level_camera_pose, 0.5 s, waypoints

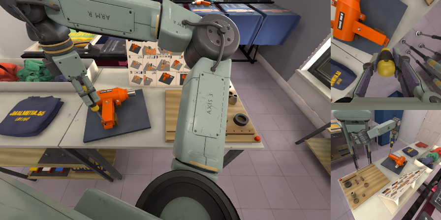R -251 295 310, 1 100 -2, 66 -2 -75, 31. Base. Head 20 50. Camera 536, 0 77 64, 100 0 0
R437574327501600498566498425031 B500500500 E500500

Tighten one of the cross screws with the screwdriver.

R437572328502600500598498482022
